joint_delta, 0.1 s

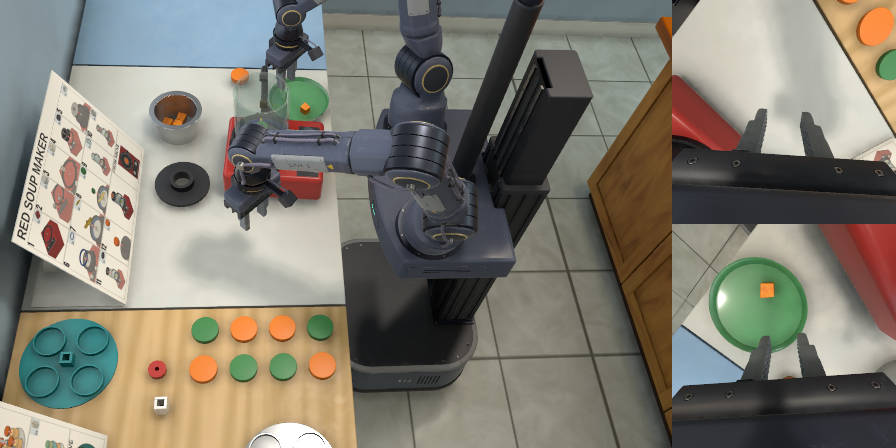R joints -17 14 -23 116 -19 50 46, 382 -265 964, 0 0 -100, 63 78 0, 29. L joints -4 24 9 97 -25 66 -21, 461 180 1013, 0 0 -100, 71 71 0, 38. Torso joints 520. Base. Camera 442 945 2168, -11 -54 -83, -99 6 9

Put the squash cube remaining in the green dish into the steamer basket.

R480466491592472452567500 B500500500
